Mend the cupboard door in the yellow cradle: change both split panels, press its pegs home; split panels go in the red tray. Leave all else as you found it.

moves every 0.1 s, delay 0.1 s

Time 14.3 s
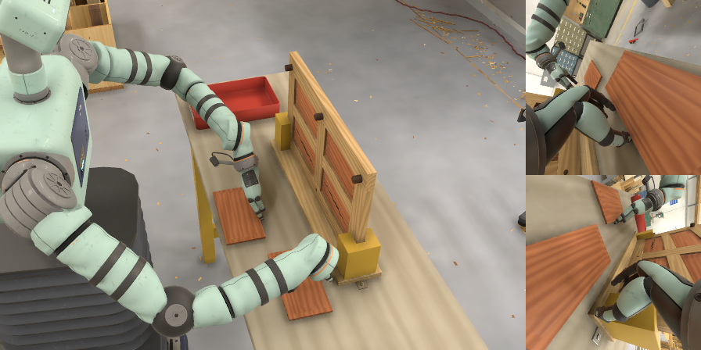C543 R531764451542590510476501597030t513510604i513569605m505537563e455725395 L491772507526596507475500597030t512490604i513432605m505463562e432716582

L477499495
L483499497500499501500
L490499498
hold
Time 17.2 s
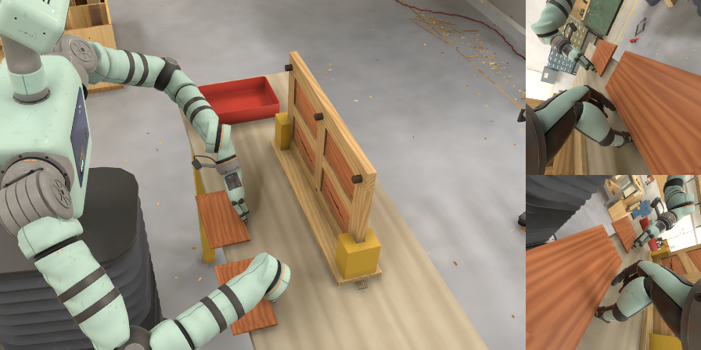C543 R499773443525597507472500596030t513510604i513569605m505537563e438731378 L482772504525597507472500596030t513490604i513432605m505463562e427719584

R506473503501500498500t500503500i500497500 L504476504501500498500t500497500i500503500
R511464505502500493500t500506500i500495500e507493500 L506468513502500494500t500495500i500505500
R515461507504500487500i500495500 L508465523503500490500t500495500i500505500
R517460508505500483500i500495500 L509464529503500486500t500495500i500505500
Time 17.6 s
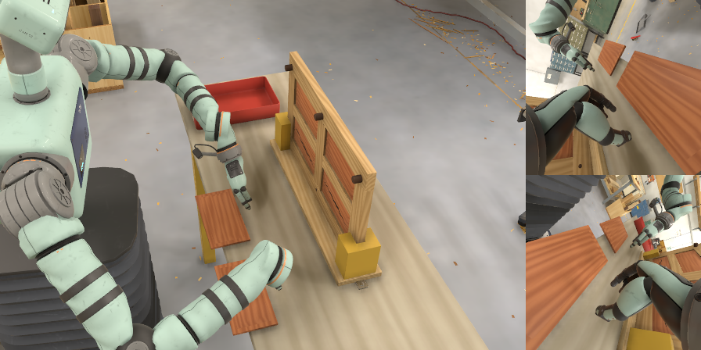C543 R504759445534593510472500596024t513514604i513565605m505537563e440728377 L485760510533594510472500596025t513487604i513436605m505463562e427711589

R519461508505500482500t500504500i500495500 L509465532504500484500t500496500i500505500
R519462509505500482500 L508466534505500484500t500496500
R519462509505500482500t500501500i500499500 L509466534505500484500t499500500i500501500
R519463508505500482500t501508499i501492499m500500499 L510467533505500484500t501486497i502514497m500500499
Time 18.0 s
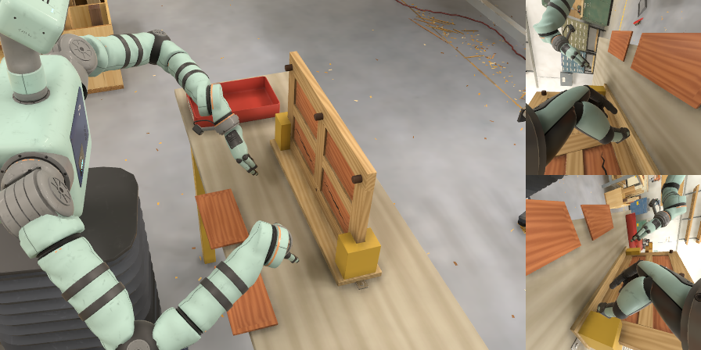C543 R514742449558580517472500596019t513517604i513560605m505537563e443727378 L490745525554582516472500596019t513483605i513440605m505463562e419703599

R519463508505500481500t500501500i500499500m500499500 L510467534505500484500t500499500i500501500m500501500
R519463508506500481500t500506499i500494499m500500499e505505512 L509466534505500484500t501491498i501508498m500500499
R519462508506500481500t499498501i499502501m500500501e506506514 L509466534505500483500t500504501i499494501m500500501
R519463508505500482500 L510467533504500483500
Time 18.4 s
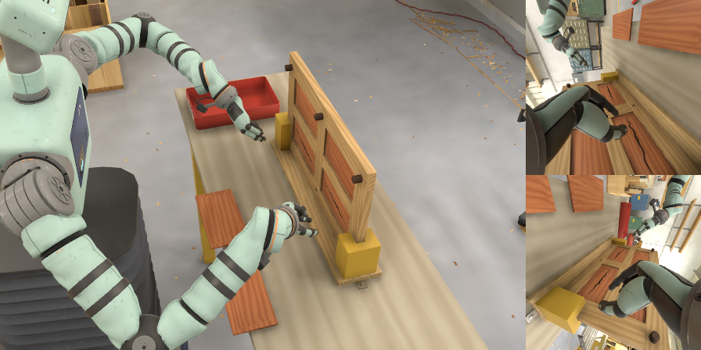C543 R523725453577559523472500596012t513522604i513556605m505537562e445728383 L495730540573565521472500596008t513476603i514447604m505464562e409694606

R519463508505501482500 L510467533504500484500t499505501
R520464508506501481500t500499500i500501500 L510468534505500484500
R519465508505500482500 L510468534505500483500
R515470506504500485500 L510467533505500483500
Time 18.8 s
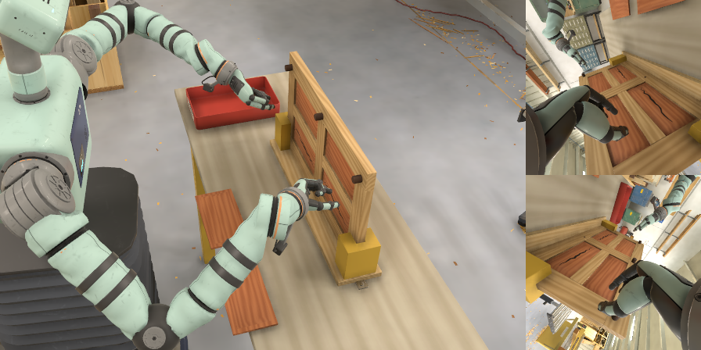C543 R532711457589538526472500596016t512519605i513559606m505537563e448728387 L500717553585547524472500596015t513480604i513441605m505463563e401688609

R510477505503500489500 L510469532504499484500
R505488502502501493500 L508474526503499487500
R501495500 L505481518503500490500
L502489509
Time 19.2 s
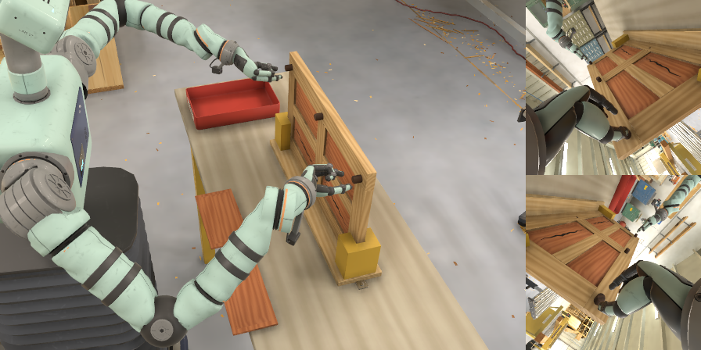C543 R536703459593524527473500596016t512519605i513559606m505537563e451728391 L504705566593527527472500596016t513481604i513441605m505463563e394684611

hold
hold
hold
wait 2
R499499499 L499499498
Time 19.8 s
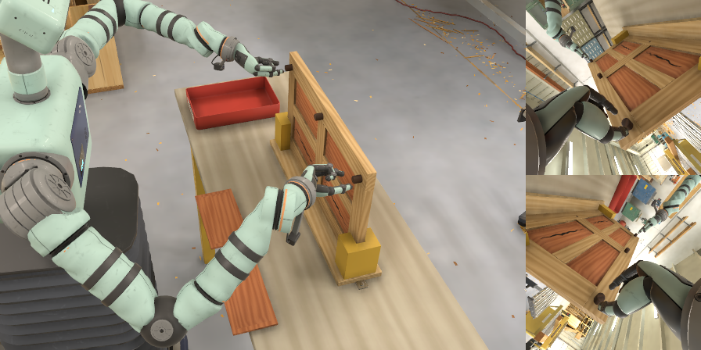C543 R536703459593524526473500596016t512519605i513559606m505537563e451728391 L505703567593524527472500596016t513481604i513441605m505463563e393684611

R499499498e500502503
hold
hold
hold
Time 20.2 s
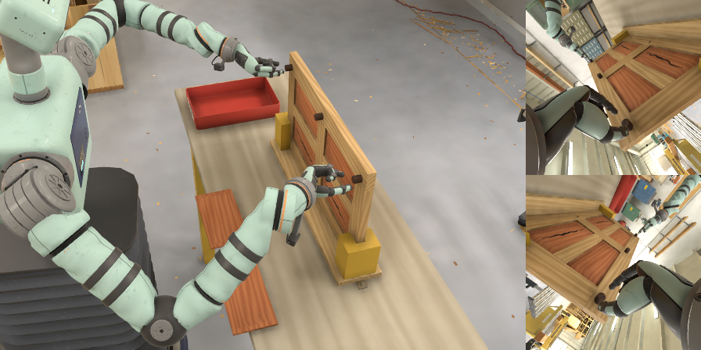C543 R536703458593524526473500596016t512519605i513559606m505537563e451728392 L505703567593524527472500596016t513481604i513441605m505463563e394684611

R506501502501499500500 L506499501
R513503503t500504500i500496500 L513501504t500497500i500501500
R516503504t500506500i500494500 L514501504t500495500i500504500
R514501504i500494500 L512500503t500495500
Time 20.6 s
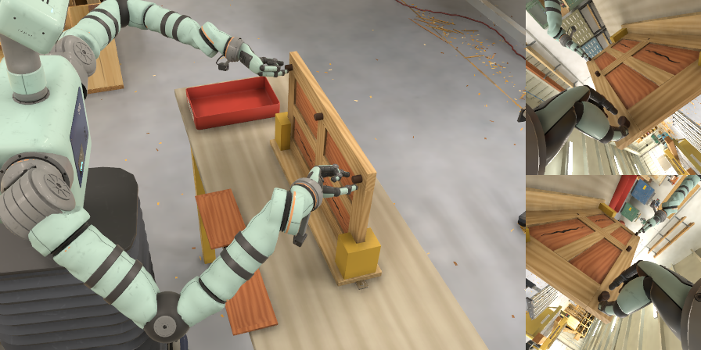C543 R541705460593524528472499596012t513522605i513556606m505537563e453727395 L509704569593524527472500596013t513479604i513442605m505463563e397684611

Rt500505500i500494500 L506499501t500495500i500504500
R500498499500500500500t500505500i500499500 Lt500496500i500504500
Rt500505500 Lt500496500i500504500
Rt500505500 Lt500501500i500504500
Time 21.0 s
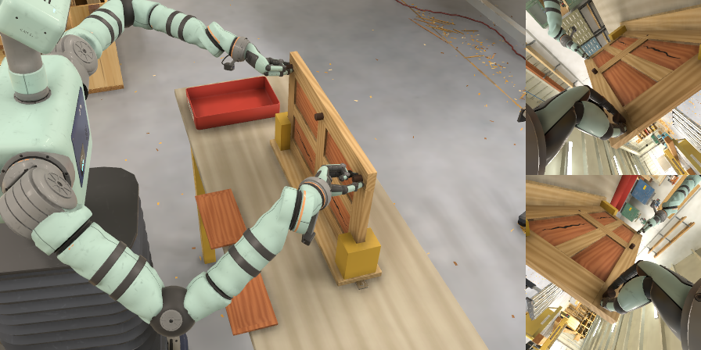C543 R543705461593524528471499596006t513527605i513554606m505537563e454727396 L511704569593524527472500596007t513475605i513446605m505463563e399684610

Rt501512496i503483495m500500498 L499498499i500502500
Rt502523489i505471487m500500497 Lt501486496i502512496m500500498
Rt504531482i508463479 Lt502476491i503520491m500500497
Rt504533481i507463478m500500497 Lt502481493i503516493
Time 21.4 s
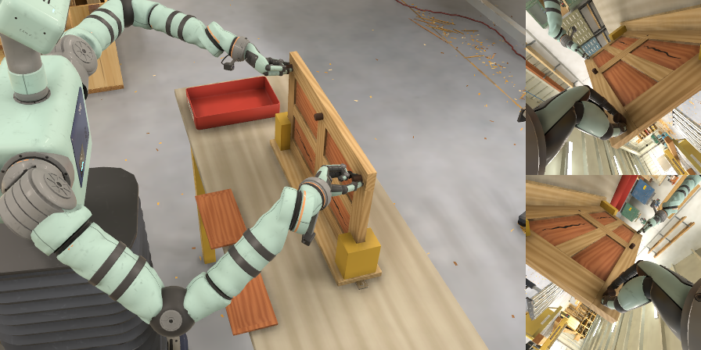C543 R543705461593524528471499596002t513529604i514551606m505537561e454726396 L511704569593524527472500596004t513473604i513449605m505463561e399684610

Rt505534480i508463476m500500497 Lt502482493i503517493m500500497
Ri508464477 Lt502482493i503518492m500500497
Rm500500497 Lt502481493i503519492
Li504520492m500500497
R495498497 L495499498t503479492
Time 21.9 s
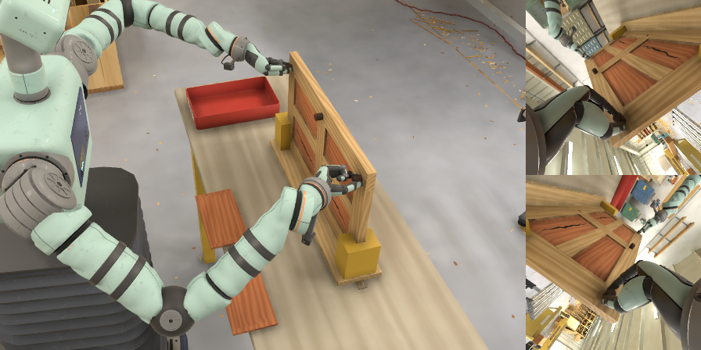C543 R543705461593524528471499596002t513530604i513551606m506537557e454726396 L511704569593524527472500596004t513472604i513449605m505463558e399684610

R491498496m500500498 L492499497i504521491m500500497
R490497496 L491498497t503476490i505523489
R489497496 L489498496t504473488i506527486m500500498
R489497496m500500498 Lt505470485i507530483m500499498
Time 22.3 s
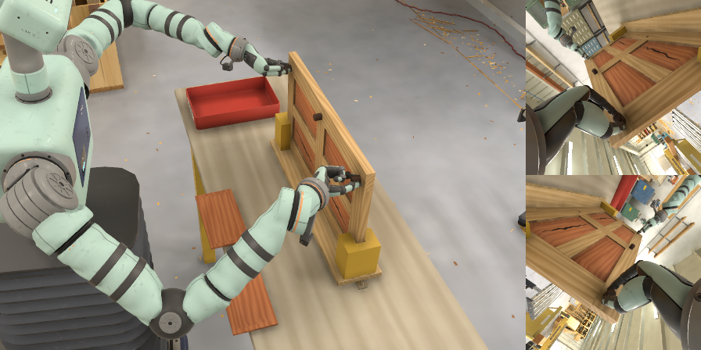C543 R542705460593524528472500596002t513529604i513551606m506537555e453727394 L510705569593524527472500596003t512472604i513449605m506463555e397684611

L491497496500500499500t506467482i507533480
Lt507465480i508534478
R494497497
hold
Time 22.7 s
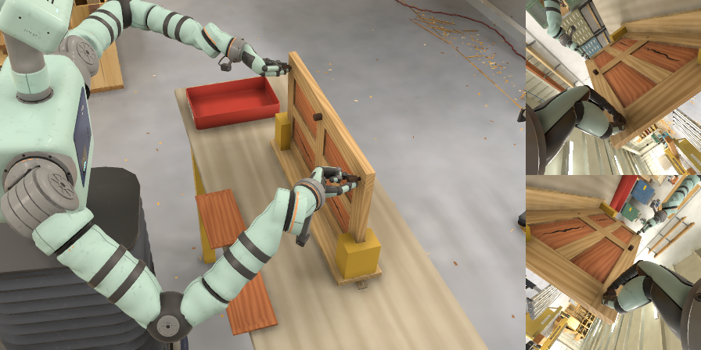C543 R540705460593524528472500596002t512529604i513551606m506537553e452728393 L509704569593524527472500596003t511471604i513449605m506462553e396685611

hold
R488499496t505532482i507466479m500501499 L488499495t507468483i507531482
R477502495500500501500t504525488i506472486 L478501490500500501500t506475488i505525487m500500499
R471513502499500504500t503519492i504477490e485513496 L476512481499500504500t505480492i504520491
